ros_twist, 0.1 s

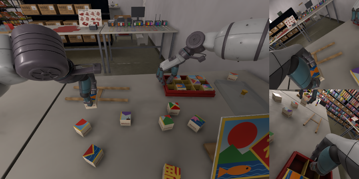R 723 -381 41, 1 0 -100, 40 92 0, 3, tips 21 45 153, 30 67 154, 6 69 154. L 639 29 120, 0 0 -100, -98 20 0, 40, tips 21 -28 153, 30 -88 154, 5 -88 154. Base. Camera 267 -29 430, 73 -25 -63, -33 -94 0

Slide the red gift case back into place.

right_twist: {linear: {x: -0.006, y: 0.123, z: 0.000}, angular: {x: 0.01, y: -0.01, z: 0.13}}
right_gripper: {position: 0.000}
right_thumb: {thumb_x: 0.000, thumb_y: 0.000, thumb_z: 0.000}
right_index: {index_x: 0.000, index_y: 0.000, index_z: 0.000}
right_middle: {middle_x: 0.000, middle_y: 0.000, middle_z: 0.000}
left_twist: {linear: {x: 0.000, y: 0.000, z: 0.000}, angular: {x: 0.00, y: 0.00, z: 0.00}}
left_gripper: {position: 0.025}
left_thumb: {thumb_x: 0.000, thumb_y: 0.000, thumb_z: 0.000}
left_index: {index_x: 0.000, index_y: 0.000, index_z: 0.000}
left_middle: {middle_x: 0.000, middle_y: 0.000, middle_z: 0.000}
cmd_vel: {linear: {x: 0.000, y: 0.000}, angular: {z: 0.00}}
